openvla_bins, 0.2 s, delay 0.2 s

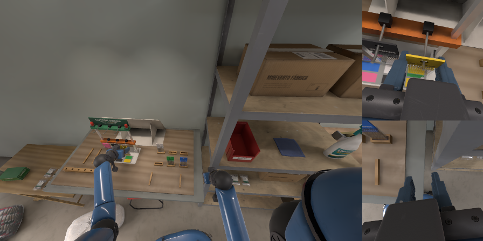R 154 313 734, -7 31 95, 99 -11 10, 31. L -395 197 887, 7 -7 100, 100 6 -6, 49. Base. Head -12 44. Camera 1673, 0 -72 -69

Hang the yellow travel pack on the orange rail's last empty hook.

128 128 128 128 128 128 85 128 126 131 128 128 128 108 128 128 128 128 128
